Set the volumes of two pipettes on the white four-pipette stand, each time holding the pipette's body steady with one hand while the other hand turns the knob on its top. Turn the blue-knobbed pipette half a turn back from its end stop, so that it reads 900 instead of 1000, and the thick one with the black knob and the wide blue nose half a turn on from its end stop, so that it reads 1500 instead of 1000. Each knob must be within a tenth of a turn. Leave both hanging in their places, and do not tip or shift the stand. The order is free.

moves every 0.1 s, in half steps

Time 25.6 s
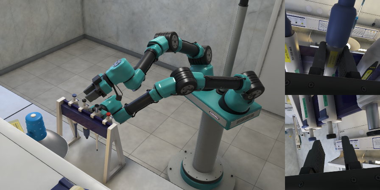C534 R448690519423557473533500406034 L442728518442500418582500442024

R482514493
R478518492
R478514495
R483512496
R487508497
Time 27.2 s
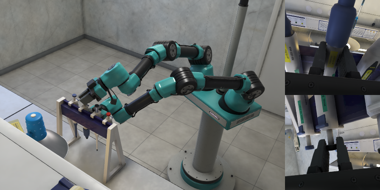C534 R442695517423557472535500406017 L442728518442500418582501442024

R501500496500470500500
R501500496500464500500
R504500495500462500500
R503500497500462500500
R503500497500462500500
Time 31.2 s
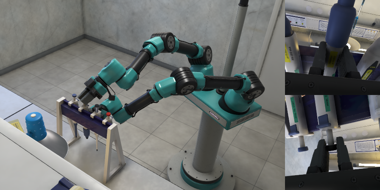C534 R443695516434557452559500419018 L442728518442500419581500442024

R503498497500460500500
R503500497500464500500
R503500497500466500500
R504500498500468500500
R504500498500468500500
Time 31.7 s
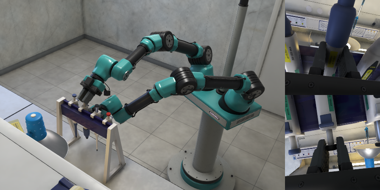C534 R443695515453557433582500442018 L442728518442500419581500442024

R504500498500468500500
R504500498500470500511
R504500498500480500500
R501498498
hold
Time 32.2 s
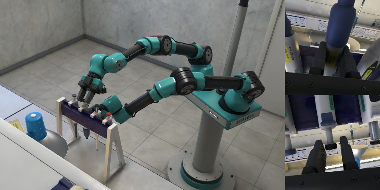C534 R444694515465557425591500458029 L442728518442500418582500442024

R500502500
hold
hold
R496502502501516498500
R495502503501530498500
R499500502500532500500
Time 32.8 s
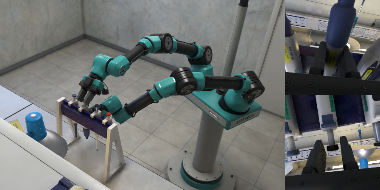C534 R443695515456558432584500445029 L442728518442500418582500442024

R499498502499532502500
R497500500500532500500
R496500502500532500500
R496500502499534502500
R497498503499538502500
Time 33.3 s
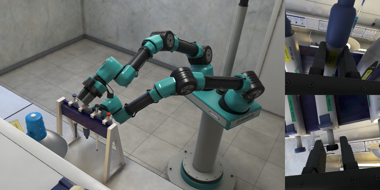C534 R443695516438557446566500425029 L442728518442500418582500442024

R497500503500538500500
R497500503500538500500
R497500503500538500500
R497500503500534500500
R500502503500522500500
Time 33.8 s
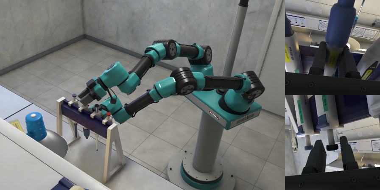C534 R442695517423558472534500406029 L442728518442500418582500442024

R502500501
hold
R498502499500500500471
hold
R500500500
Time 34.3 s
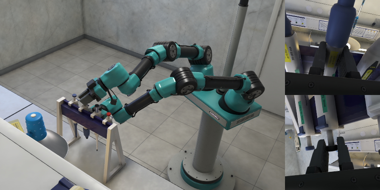C534 R442695517423557473532500405018 L442728518442500419581500442024

hold
R500498500500496500500
R501498498500484500500
R501498498500470500500
R503498497500464500500
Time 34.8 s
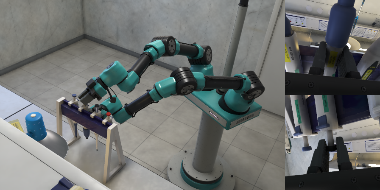C534 R442695516428557462547500411017 L442728518442500419581500442024

R503498497500462500500
R503498497500462500500
R503498497500462500500
R503498497500464500500
R503498500500466500500
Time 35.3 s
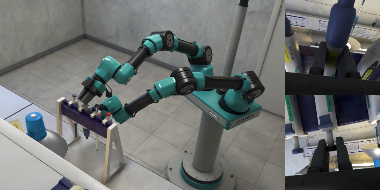C534 R443695515445557439574500433017 L442728518442500419581500442024

R504500498500468500500
R504500498500468500500
R504500498500468500500
R504498498500468500512
R504498498500480500500
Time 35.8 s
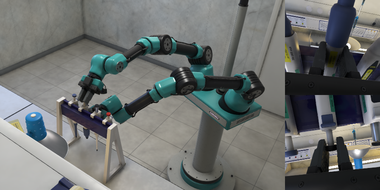C534 R444695515465557426590500457022 L442728518442500419581500442024

hold
R500502500
R497504500500502500500
R496502502500516500500
R497500503501528498500
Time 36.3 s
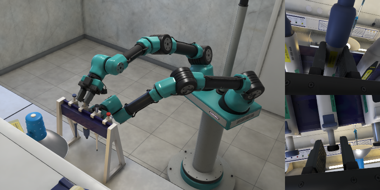C534 R443695515460557429587500451029 L442728518442500418582500442024

R499498502500532500500
R497500500500532500500
R497500500500532500500
R497500503500534500500
R497500503499536502500
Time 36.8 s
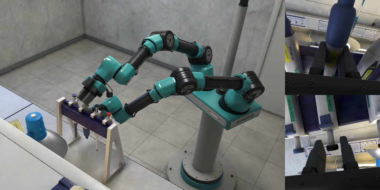C534 R443695516440558445568500427029 L442728518442500418582500442024

R496500502499536502500
R496500502500538500500
R497498503500538500500
R499500504500538500500
R499500504500534500500
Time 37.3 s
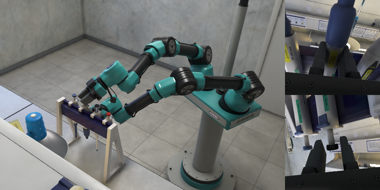C534 R442695517425558468538500408029 L442728518442500418582500442024

R499502502500522500500
hold
hold
R500500500500500500471
hold
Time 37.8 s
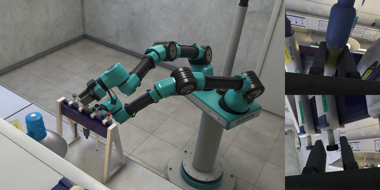C534 R442695517423558474532500405024 L442728518442500418582500442024

hold
R500500500
R500500500500496500500
R501500498500484500500
R500500497500470500500
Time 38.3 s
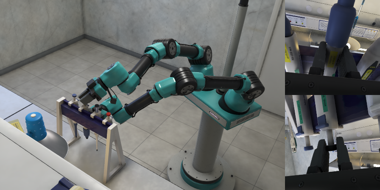C534 R442695517425557467540500408017 L442728518442500419581500442024

R501500496500464500500
R503500497500462500500
R503500497500460500500
R503500497500462500500
R503500497500464500500
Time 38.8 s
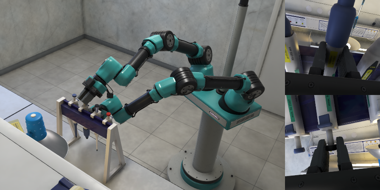C534 R443695516441558443570500428017 L442728518442500418582500442024

R501500498500466500500
R501500498500468500500
R503500500500468500500
R504500498500468500500
R504500498500468500500
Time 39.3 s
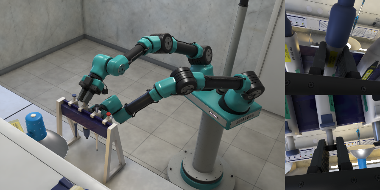C534 R443695515461557428588500453017 L442728518442500419581499442024

R504500498500480500500
hold
R501500498500498500500
R500500500
hold
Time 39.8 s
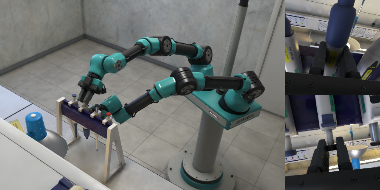C534 R444695515466557426591500458017 L442728518442500418582500442024

R500500500498500499517
hold
R500500500
hold
R500498503 L500500500500500500516
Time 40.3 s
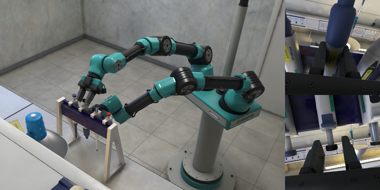C534 R444695515466557425591500458034 L442728518442500418582500442024

R506486515507500498500
R513472531512498495500 L502500501
R517462548516498493500 L510500513
R517462561519498493540 L518500525
R517466571520500491540 L526500540
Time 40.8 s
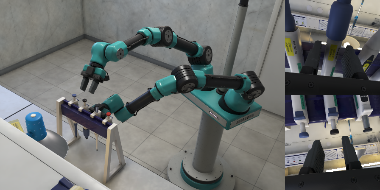C534 R447687527470568433591500460040 L445728521442500418582500442040

R516472578522500489540 L536500551500500500540
R514478577522500489540 L543502561500500500540
R511484574522502489540 L546506564500500500540
R507492560518502491532 L543508561500500500540
R504494548512502495500 L540510559500500500534
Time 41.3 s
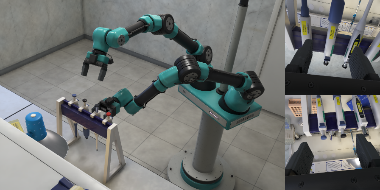C534 R450682546476582447591500458085 L457729538442500419581500442073

R502498525 L533512545
R502500507501500498500 L523510535
R500500500 L513506519
hold
hold
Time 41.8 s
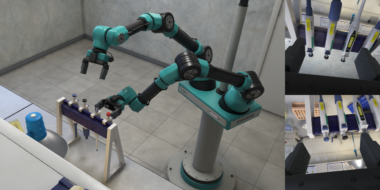C534 R450682548477583449591500458094 L461731544442500419581500442094

hold
hold
hold
hold
hold
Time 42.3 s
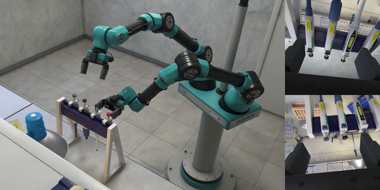C534 R451682548477583449591500458094 L461731544442500419581500442094

done
